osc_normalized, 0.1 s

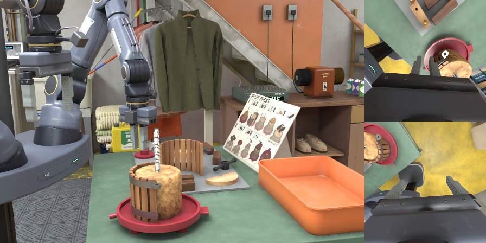R 380 -301 1154, 0 0 -100, 0 -100 0, 110. L 387 96 970, 0 0 -100, 98 -22 0, 20. Base. Camera 930 -1017 1314, -33 92 -22, 94 34 -2

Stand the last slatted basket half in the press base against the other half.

[0.000, 0.002, 0.001, 0.000, 0.000, 0.000, -1.00, -0.004, 0.130, 0.001, 0.007, 0.003, -0.117, 0.63, 0.000, 0.000, 0.000]
